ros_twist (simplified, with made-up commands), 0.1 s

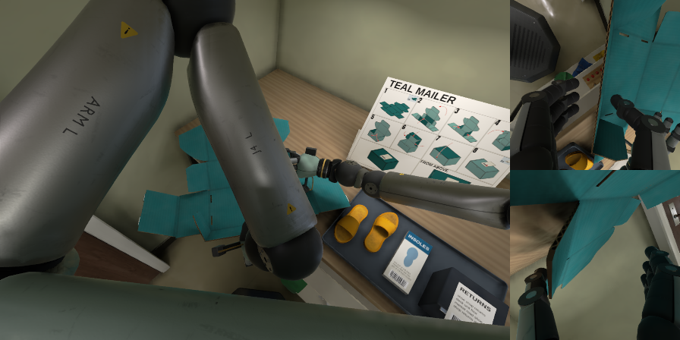R 578 -14 919, 30 94 -18, -84 35 42, 126, tips 0 -82 141, 23 79 144, 0 80 143, -23 80 143. L 307 32 930, 35 17 -92, 88 28 38, 47, tips 0 33 145, 23 -32 146, 0 -32 147, -23 -32 147. Base. Head 6 54. Camera 126 5 1481, 58 6 -82, 10 -99 0

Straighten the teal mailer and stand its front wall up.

right_twist: {linear: {x: 0.000, y: 0.000, z: 0.000}, angular: {x: 0.00, y: 0.00, z: 0.00}}
right_gripper: {position: 0.126}
right_thumb: {thumb_x: 0.000, thumb_y: 0.000, thumb_z: 0.000}
right_index: {index_x: 0.000, index_y: 0.000, index_z: 0.000}
right_middle: {middle_x: 0.000, middle_y: 0.000, middle_z: 0.000}
right_ring: {ring_x: 0.000, ring_y: 0.000, ring_z: 0.000}
left_twist: {linear: {x: 0.036, y: 0.015, z: -0.074}, angular: {x: 0.00, y: 0.00, z: 0.00}}
left_gripper: {position: 0.037}
left_thumb: {thumb_x: 0.000, thumb_y: 0.000, thumb_z: 0.000}
left_index: {index_x: 0.000, index_y: 0.000, index_z: 0.000}
left_middle: {middle_x: 0.000, middle_y: 0.000, middle_z: 0.000}
left_ring: {ring_x: 0.000, ring_y: 0.000, ring_z: 0.000}
cmd_vel: {linear: {x: 0.000, y: 0.000}, angular: {z: 0.00}}
head: {pan: 0.00, tilt: 0.00}
